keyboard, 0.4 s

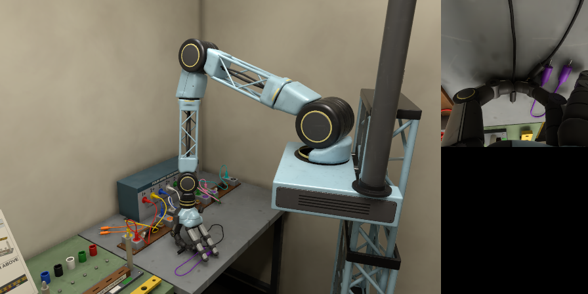R -126 828 1185, -2 99 -16, 79 -8 -60, 0, tips 0 -14 158, 30 124 157, 0 8 160, -30 124 158. Base. Camera 832, 0 32 95, 100 -1 0

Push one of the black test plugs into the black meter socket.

> r21 index 0 -5 4 ring 0 -6 4
